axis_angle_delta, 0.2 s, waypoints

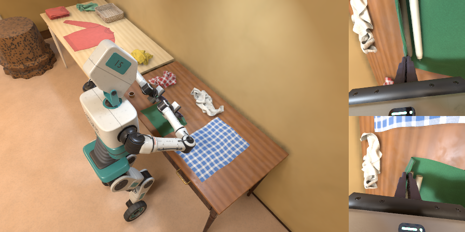R 518 -60 829, 59 -2 -81, -80 3 -59, 6. L 524 130 830, 59 -2 -81, -81 4 -59, 2. Base. Camera -217 -845 2118, 42 49 -77, 78 -62 3

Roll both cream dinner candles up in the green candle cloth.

right position: -1.0 0.0 -0.2; rotation: -0.10 -1.00 0.00 5.0; gripper: 0.6
left position: -1.0 0.1 -0.2; rotation: -0.10 -1.00 0.00 5.0; gripper: 0.3
base: 0.0 0.0 0.0
